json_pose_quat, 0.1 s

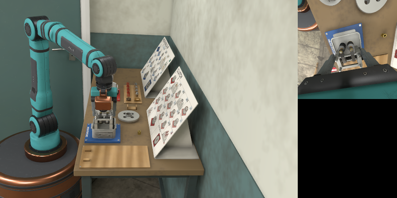R 380 -495 106, 0 0 -100, 99 -14 0, 79. Camera 265 -1710 776, 23 87 -44, 97 -22 7
{"arm": {"position": [0.380, -0.495, 0.106], "rotation": [0.002, -0.755, -0.656, 0.000], "gripper": 0.079}}

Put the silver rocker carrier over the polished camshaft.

{"arm": {"position": [0.380, -0.495, 0.102], "rotation": [0.001, -0.755, -0.656, 0.001], "gripper": 0.069}}
